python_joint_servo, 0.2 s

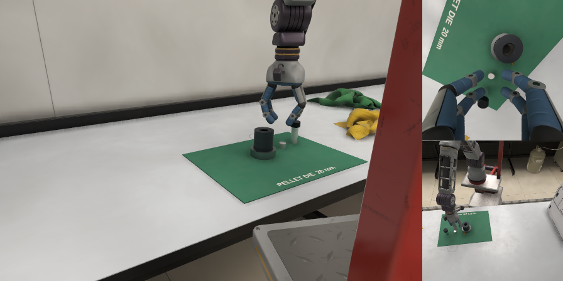R joints 0 33 110 0 37 -54, 823 3 91, 0 0 -100, 58 82 0, 29, tips 18 -22 147, 18 23 147, -18 23 147, -18 -22 147. Torso joints 356. Base. Camera 114 318 298, 93 -16 -34, -17 -99 0
arm.servo_j([-0.005, 0.573, 1.921, 0.003, 0.646, -0.951])
arm.gripper.move(0.029)
arm.move_thumb(0.018, -0.022, 0.147)
arm.move_index(0.018, 0.023, 0.147)
arm.move_middle(-0.018, 0.023, 0.147)
arm.move_ring(-0.018, -0.022, 0.147)
torso.move(0.356)
base.move(0.000, 0.000, 0.000)

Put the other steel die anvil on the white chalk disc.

arm.servo_j([-0.004, 0.630, 1.933, 0.003, 0.576, -0.795])
arm.move_index(0.018, 0.022, 0.147)
